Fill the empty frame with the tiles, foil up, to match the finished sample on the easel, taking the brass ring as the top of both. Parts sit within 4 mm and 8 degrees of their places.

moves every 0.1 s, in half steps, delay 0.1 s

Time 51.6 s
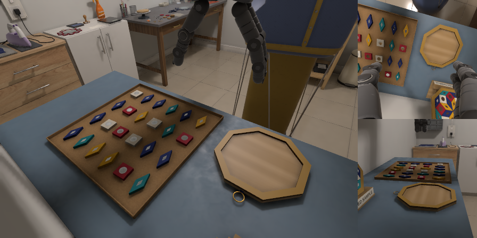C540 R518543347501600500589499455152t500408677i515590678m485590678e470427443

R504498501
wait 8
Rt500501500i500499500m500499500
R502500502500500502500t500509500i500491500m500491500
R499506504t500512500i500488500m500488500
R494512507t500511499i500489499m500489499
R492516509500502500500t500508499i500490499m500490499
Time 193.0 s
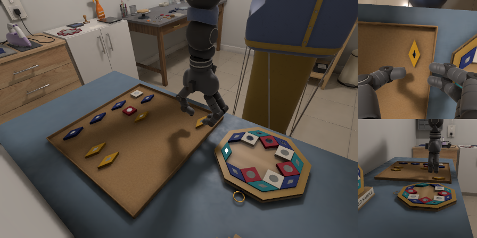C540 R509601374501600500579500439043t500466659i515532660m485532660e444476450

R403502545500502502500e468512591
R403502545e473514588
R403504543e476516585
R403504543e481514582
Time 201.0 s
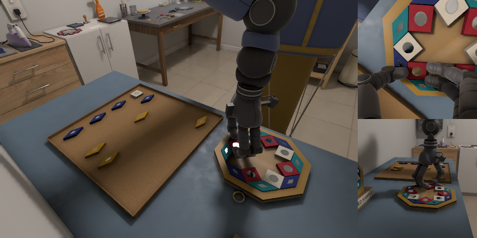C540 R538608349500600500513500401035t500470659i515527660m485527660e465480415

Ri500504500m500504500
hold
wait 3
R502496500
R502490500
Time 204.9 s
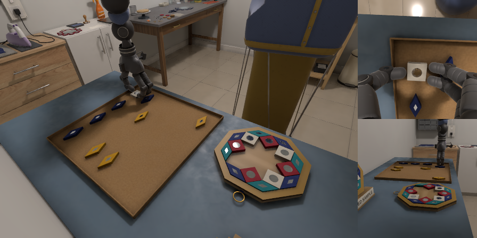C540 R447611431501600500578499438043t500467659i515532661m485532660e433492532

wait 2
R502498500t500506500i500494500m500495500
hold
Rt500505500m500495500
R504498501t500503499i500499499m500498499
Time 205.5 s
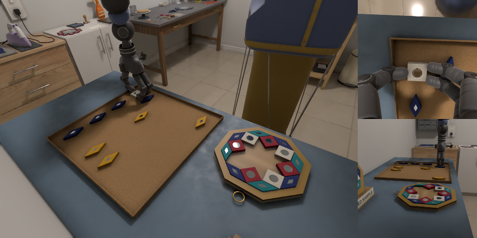C540 R447611431500600500578500438035t500471659i515528661m485528661e433492532

hold
Rt500503498i500498498
R502496500i500498499m500498499
R504490499t500503499
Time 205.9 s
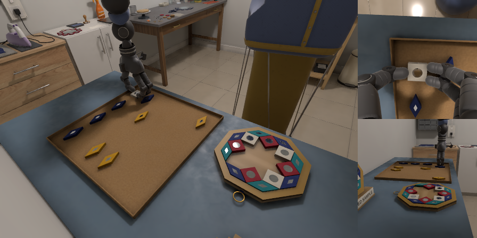C540 R448611431500600500578500438034t500471658i515527660m485528660e433492532

R509482494500500502500
R517476485
R529474471t500504498i500497499m500497499
R542476456t500505498
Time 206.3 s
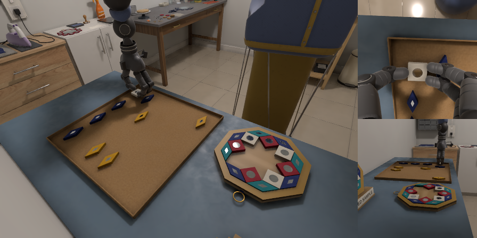C540 R450608428500600500578500438034t500472659i515528660m485528660e433491531

R556478440i500496499
R568480429t500506498m500496499e493464407
R574482422500498500500i500495499e498460393
R576484420t500507497i500494498m500495498e503466390
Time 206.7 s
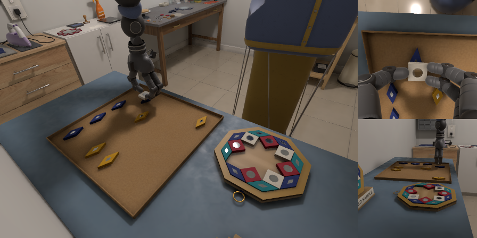C540 R462604415499600500578501438034t500472659i515528660m485528660e432485515

R576488420m500494498e506476393
R576486420e510480396
R576488420t500506497e514484397
R578492420m500495498e518486395
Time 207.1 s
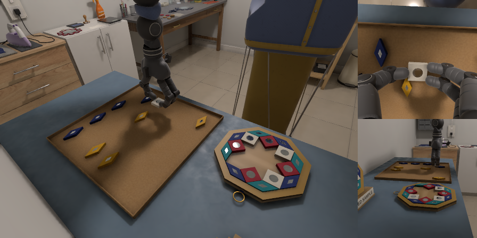C540 R477602398499600500579501438033t500472659i515528660m485528660e433477490

R577492418i500495498e522486396
R577494418e529490394
R577494418e533496394
R579494419498498500500e536496397
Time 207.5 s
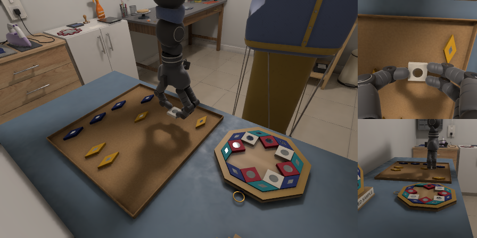C540 R493601381499600500579501438033t500472659i515528660m485528660e439473466

R578494420e540500400
R576496420e543500405
R577498418e547502406
R577498418e550504406
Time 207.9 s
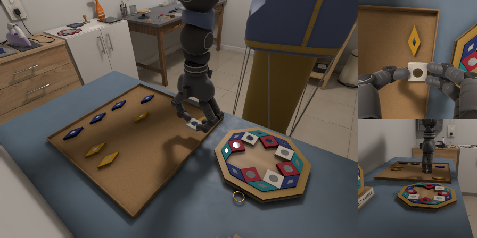C540 R509601363499600500579501439033t500472659i515528660m485528660e448472444

R578502420e554508407
R578502420e556512412
R573504424498498500500e556514418
R563508434e549518431
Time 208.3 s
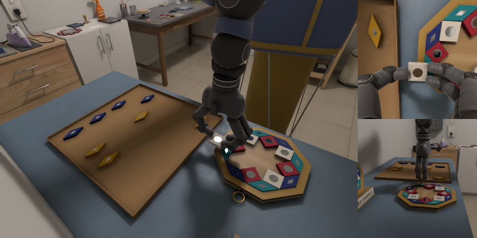C540 R525602346499600500579501439033t500472659i515528660m485528660e460472424

R550510449e540516447
R534510466
R523510480
R512510490
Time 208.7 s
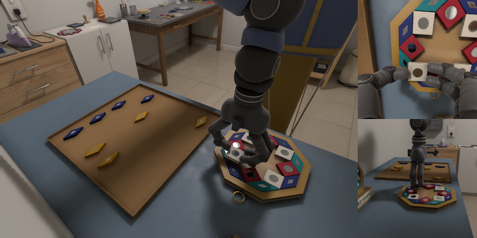C540 R534604336500600500580501440033t500472659i515528660m485528660e469474412

R507506495
hold
R502498500
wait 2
R502498502
